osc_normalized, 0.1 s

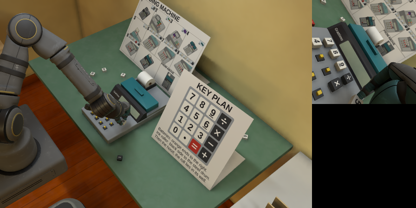R 438 -19 75, -1 -1 -100, 94 34 -1, 6, tips 13 25 104, 13 50 106, 6 37 53. Base. Camera 20 -746 1101, 41 52 -75, 79 -61 1

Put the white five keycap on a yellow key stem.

[0.003, 0.072, 0.007, 0.001, 0.000, 0.244, 1.00, 0.000, 0.000, 0.000, 0.000, 0.000, 0.000, 0.000, 0.000, 0.000, 0.000, 0.000, 0.000]
